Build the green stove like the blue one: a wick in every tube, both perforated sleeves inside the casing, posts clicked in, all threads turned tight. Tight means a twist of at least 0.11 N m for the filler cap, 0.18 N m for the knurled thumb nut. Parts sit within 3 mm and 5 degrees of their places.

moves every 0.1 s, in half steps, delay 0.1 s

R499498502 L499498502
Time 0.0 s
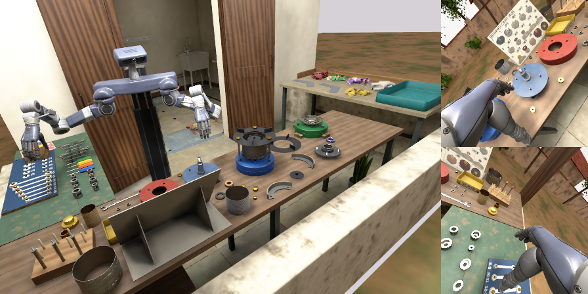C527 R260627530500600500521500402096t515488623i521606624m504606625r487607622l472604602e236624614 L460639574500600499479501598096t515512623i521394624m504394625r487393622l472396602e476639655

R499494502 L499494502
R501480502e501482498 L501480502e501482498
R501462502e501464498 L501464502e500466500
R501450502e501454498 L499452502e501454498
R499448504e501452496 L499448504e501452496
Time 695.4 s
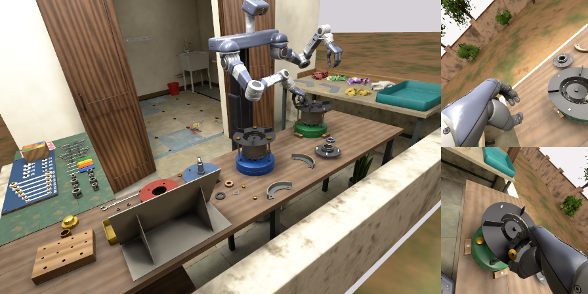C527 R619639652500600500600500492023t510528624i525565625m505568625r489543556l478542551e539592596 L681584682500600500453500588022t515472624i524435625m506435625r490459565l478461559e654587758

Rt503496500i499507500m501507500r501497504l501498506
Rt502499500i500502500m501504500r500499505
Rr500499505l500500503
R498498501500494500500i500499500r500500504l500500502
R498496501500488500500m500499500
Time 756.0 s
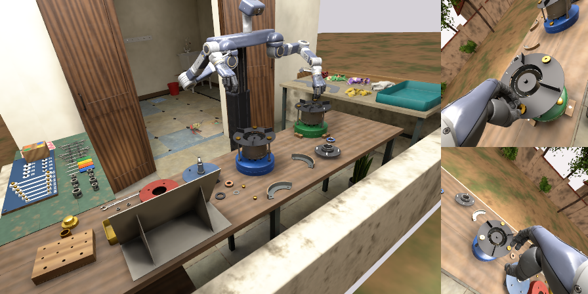C527 R506584585500600500562500421038t515520625i524573625m506573626r490540566l479539560e441580644 L654634673500600501489499599006t514464624i524443625m506442625r490460566l478461560e656565775

L499502502500432500500
L501500502500420500500
L502498501501408498500
L502500501501398498500
L500504500501396498500e523586390
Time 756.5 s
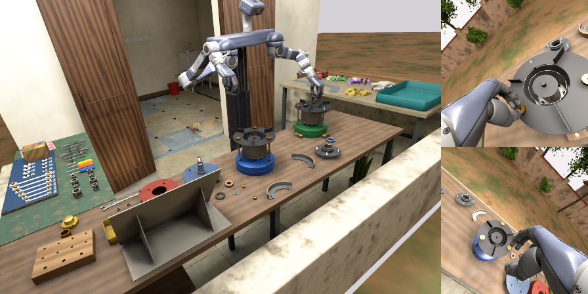C527 R506584585500600500562500421038t515520625i524573625m506573626r490540566l479539560e441580644 L654634673499600500423500563006t514464624i524443625m506442625r490460566l478461560e656587766

L498504501501428498500
L499502502502470499500
L501500504502492499500
hold
hold
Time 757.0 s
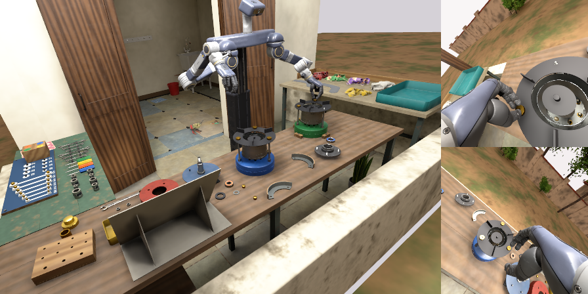C527 R506584585500600500562500421038t515520625i524573625m506573626r490540566l479539560e441580644 L654634673500600500406500534006t514464624i524443625m506442625r490460566l478461560e658594755

hold
hold
L499510502
L499518502500508500500
L499514502500546500500
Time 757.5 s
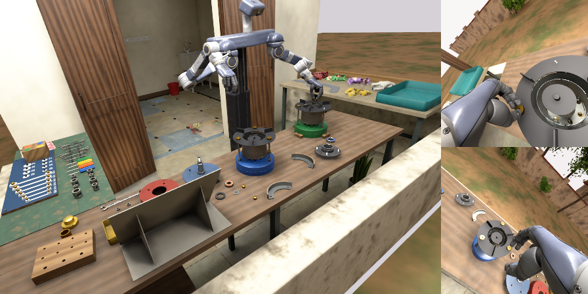C527 R506584585500600500562500421038t515520625i524573625m506573626r490540566l479539560e441580644 L654635673500600500407501537006t514464624i524443625m506443625r490460566l478461560e657594756

L501514504501586502500t501499500e490426593
L503514505501602502500e489400594
L505514505499602502500t502500501e493386566
L505512505498586501500e499392535
L505512503498566501500m500499501e507408506
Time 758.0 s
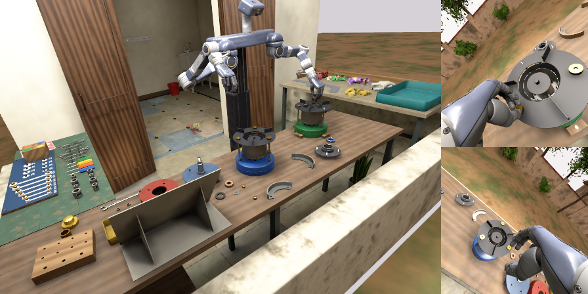C527 R505584586500600500562500421038t515520625i524573625m506573626r490540566l479539560e441580644 L653635673500600501465499594005t515463624i524443625m506443625r490460566l478461560e657568773

L506512502499554502500
L506512502499552502500
L506512502498552499500m500499501
L506512502498552499500e498548506
L503512503498554501500e493590512
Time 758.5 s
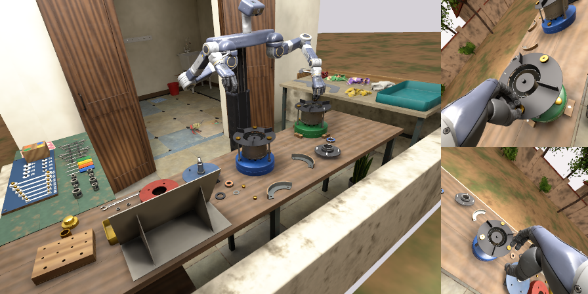C527 R505584585500600500562500421038t515520625i524573625m506573626r490540566l479539560e441580644 L654636673501600501513499599005t517464625i524443625m506443625r490460566l478461560e659558771

L503512503498556501500t498500500m501499501e493598502
L501512502499572502500e502594478
L502512501499592502500e519570445
L502512501499606502500t497501500e534534420
L502512501499610502500t496501499m500499501e540508403
